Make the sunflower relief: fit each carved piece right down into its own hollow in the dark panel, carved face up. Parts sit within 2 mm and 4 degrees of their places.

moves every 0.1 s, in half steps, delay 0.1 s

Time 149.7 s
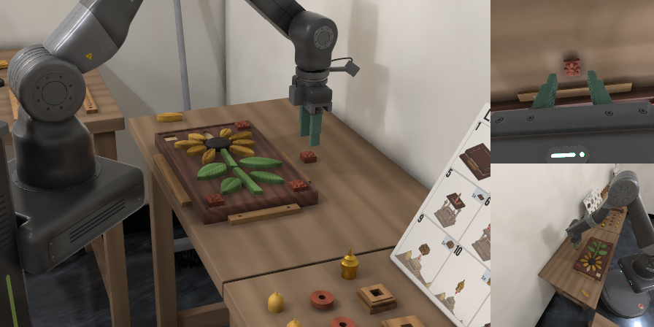C526 R536659606500600500530500405044e476530594

hold
hold
R497510501
R496524500
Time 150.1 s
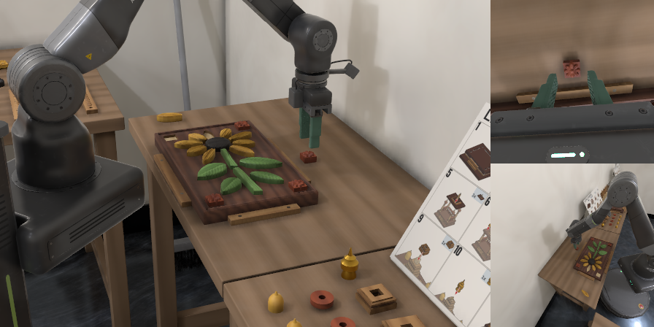C526 R536661606500600500530500405044e477531594

R496530500
R498526499
R498518499
R498510499500500500478
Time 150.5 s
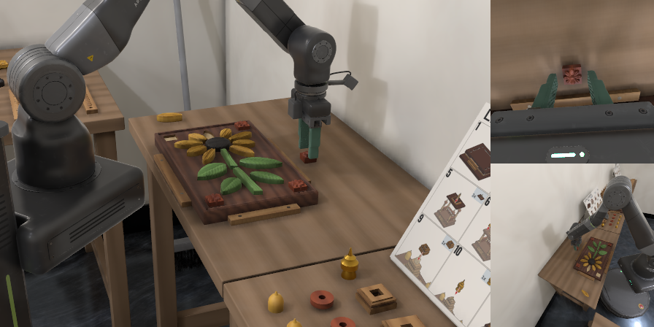C526 R536667606500600500530500405044e480534596

hold
R497502501
hold
hold
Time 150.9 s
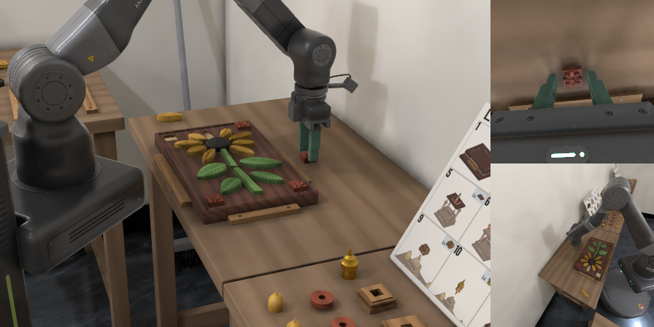C526 R535668606500600500531500405027e480535596

hold
hold
R498498499500500500493
R498498499500500500504
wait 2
R498480499
R496458500
R483430502
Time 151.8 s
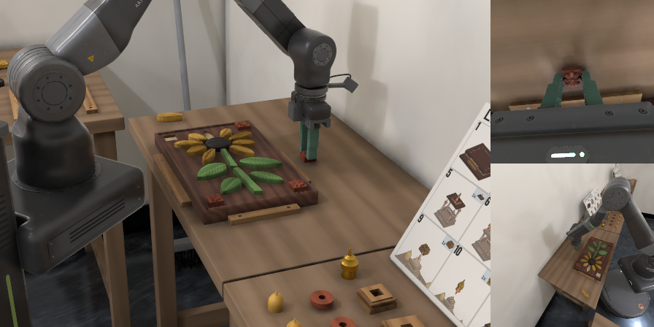C526 R536665606500600500530500405027e478532595

R466414506
R433424512500498500500
R400450521
R384474525
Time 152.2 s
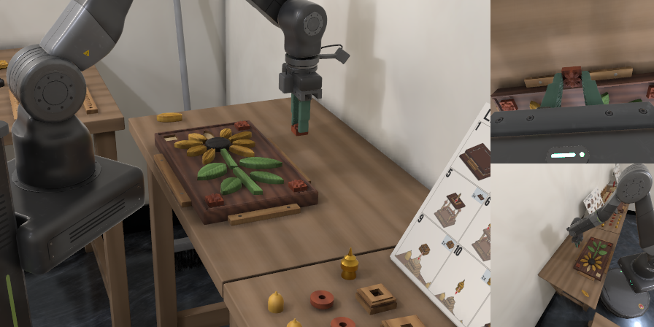C526 R525649608500600500531500405027e463520592

R379488525500498500500
R378496524
R378498524
R378500524501498503500
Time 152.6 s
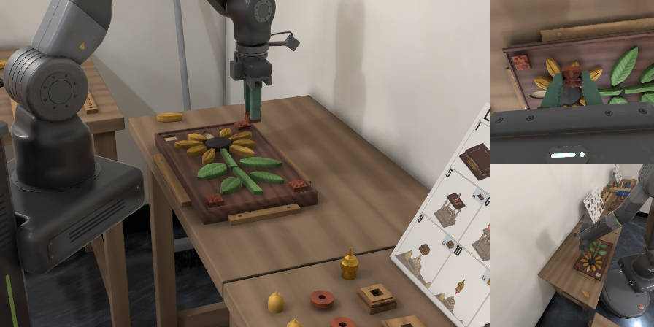C526 R498647614501600500532500405027e446512593

R377502526
R378506527
R382512524
R404528518502498501500
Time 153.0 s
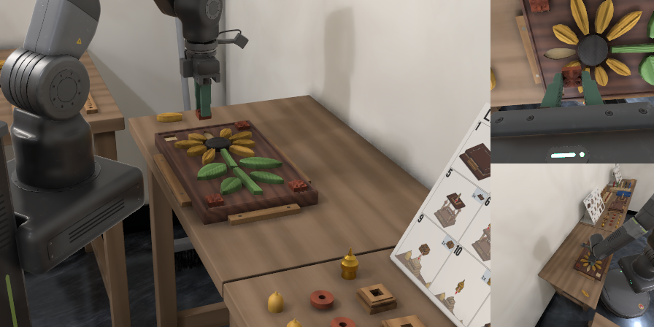C526 R472648620500600500533500406027e432509594

R430542513
R463542509
R488532505
R500518500
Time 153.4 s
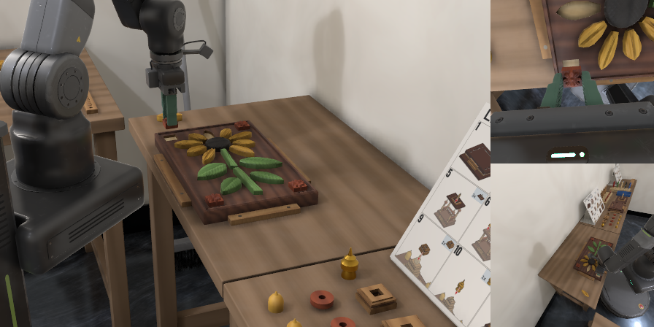C526 R459656622500600500534500406027e431512602

R501508498
hold
hold
hold
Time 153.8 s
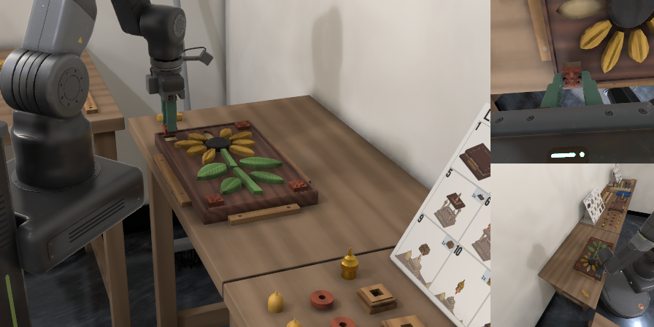C526 R459658622500600500534500406027e432513604

hold
hold
hold
R501500498
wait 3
R500502500
R500506500
R500510500
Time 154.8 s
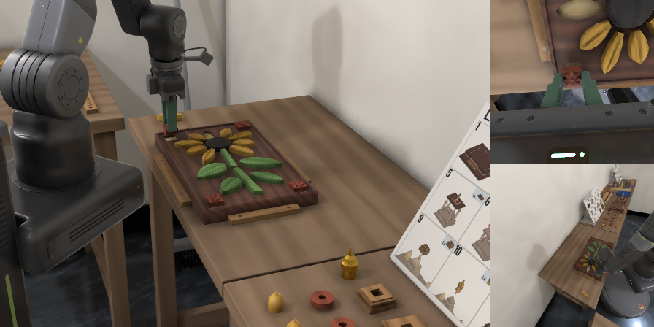C526 R460658622500600500534500406027e433513605

R498510499
R498510499
R498510499
R500510500
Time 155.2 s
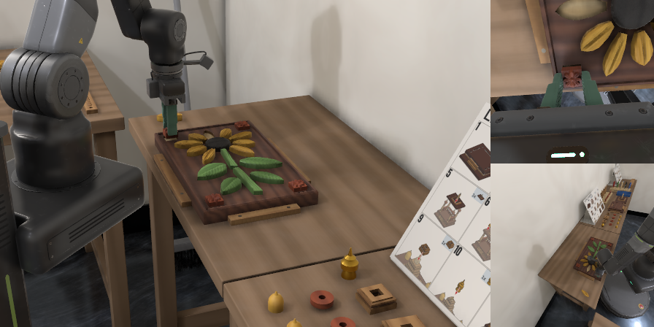C526 R460661623500600500534500406027e434515607

R498510499
R498508499
hold
hold
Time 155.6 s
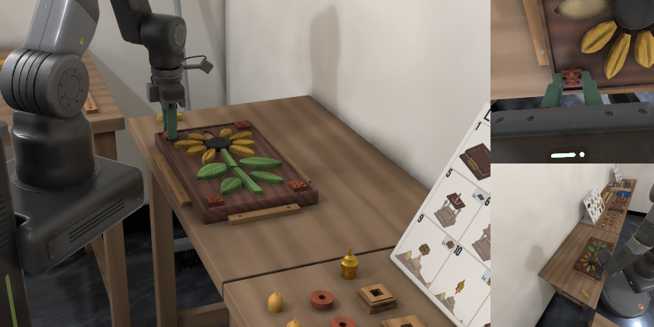C526 R459663623500600500534500406027e435516609

R500500500500500500514
R500498500500500500507
hold
hold
hold
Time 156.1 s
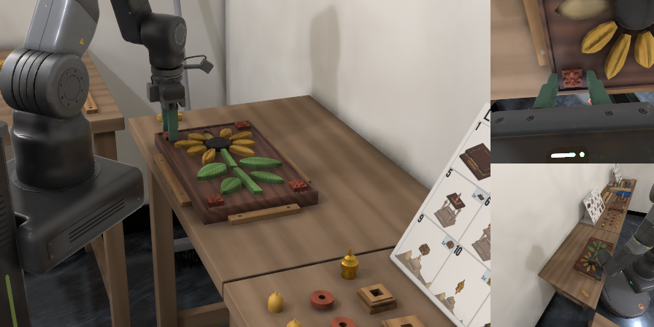C526 R459663623500600500534500406041e435516609

R499498497
R499494497
R500490500
R500478500
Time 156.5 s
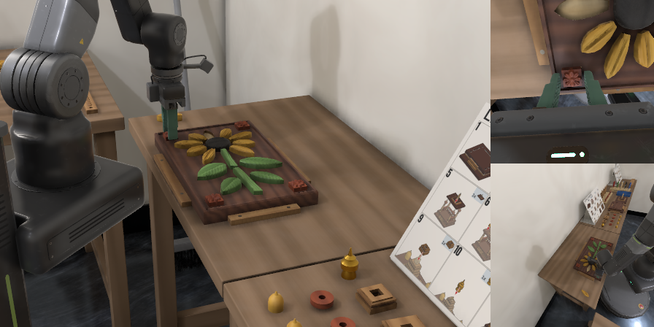C526 R459662623500600500534500406034e434515608

R499466506500502500500
R494454531500508500500
R491450564500512500504
R486464591500516500500
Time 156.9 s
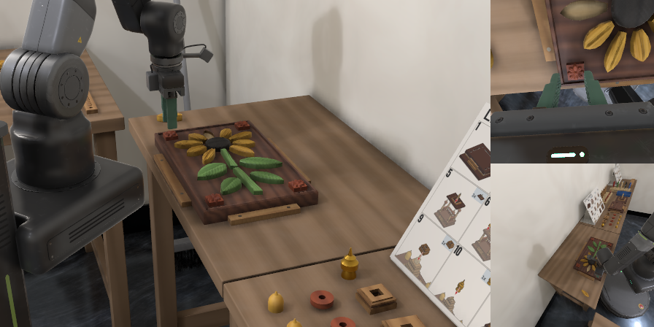C526 R459655626500600500531500405034e430512602

R484482608500520500500
R482500615500522500500
R484512608500520500500
R487528587500516500500
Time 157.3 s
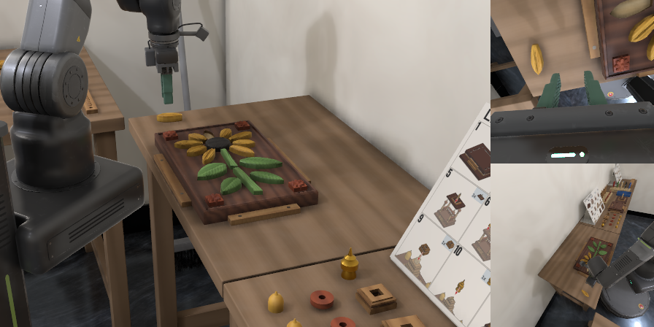C526 R455651651500600500515500401034e426516612

R492538562502510501500
R495536532502506501500
R499528509
R500514500
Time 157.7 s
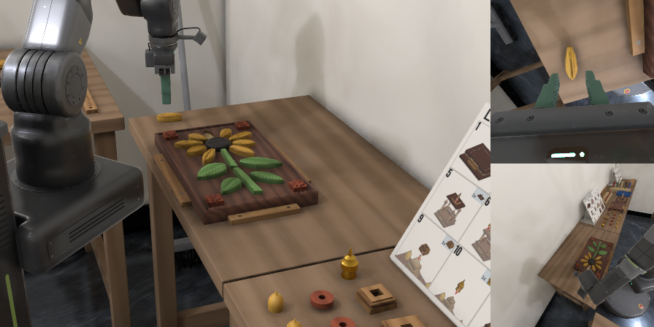C526 R454658663500600499508499400038e427522622

R499504497
hold
hold
R501512498
